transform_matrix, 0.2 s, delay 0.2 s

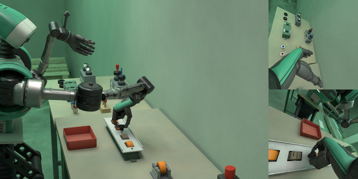R 502 -26 82, 1 4 -100, -90 45 1, 13, tips 11 28 124, 16 66 125, 6 45 63, -10 43 55, -22 42 50. L 443 361 376, 90 -29 -34, -12 -89 43, 96, tips 15 12 123, 21 -106 124, 4 -106 125, -13 -107 122, -28 -104 102. Base. Camera 89 -1733 796, 25 92 -30, 96 -26 1
right matrix: -0.445 -0.895 0.006 0.502 -0.895 0.445 0.038 -0.026 -0.036 0.011 -0.999 0.082; gripper: 0.013; thumb: 0.011 0.028 0.124; index: 0.016 0.066 0.125; middle: 0.006 0.045 0.063; ring: -0.010 0.043 0.055; little: -0.022 0.042 0.050
left matrix: 0.428 -0.122 0.895 0.443 0.347 -0.892 -0.288 0.361 0.834 0.434 -0.340 0.376; gripper: 0.096; thumb: 0.015 0.012 0.123; index: 0.021 -0.106 0.124; middle: 0.004 -0.106 0.125; ring: -0.013 -0.107 0.122; little: -0.028 -0.104 0.102
base: 0.000 0.000 0.000

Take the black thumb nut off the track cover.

right matrix: -0.442 -0.895 0.059 0.501 -0.868 0.443 0.222 -0.030 -0.225 0.047 -0.973 0.081; gripper: 0.000; thumb: 0.013 0.046 0.119; index: 0.019 0.047 0.119; middle: 0.006 0.044 0.062; ring: -0.010 0.043 0.056
left matrix: 0.429 -0.121 0.895 0.444 0.348 -0.892 -0.288 0.361 0.834 0.435 -0.341 0.375
